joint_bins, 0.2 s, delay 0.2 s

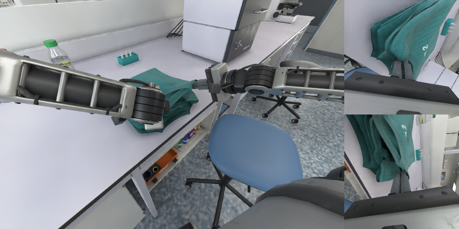R joints 97 90 -110 127 44 -22 131, 476 -288 115, 82 35 -45, 40 20 89, 2. L joints 107 -3 -113 104 52 -66 16, 449 -119 78, 67 -24 -70, 67 -19 71, 5. Torso joints 414. Base. Head -24 45. Camera 115 -33 390, 65 -29 -70, -41 -91 0

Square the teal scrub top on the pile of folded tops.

125 132 126 128 125 133 127 0 128 124 127 132 121 117 141 0 128 128 128 128 128 128
